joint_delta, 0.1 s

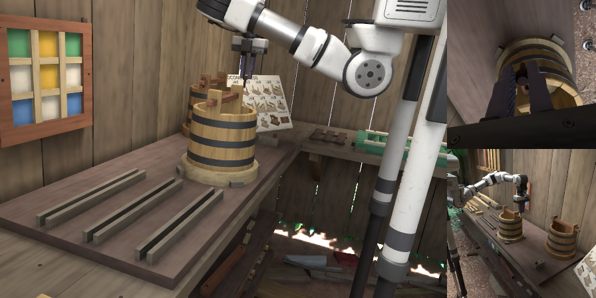R joints -14 109 81 106 70 93 0, 588 -314 322, 1 0 -100, -100 6 -1, 15. Torso joints 689. Base. Camera 277 889 430, 28 -92 -29, -94 -32 10

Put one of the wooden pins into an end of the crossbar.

R445505472524482516522486 B500500500
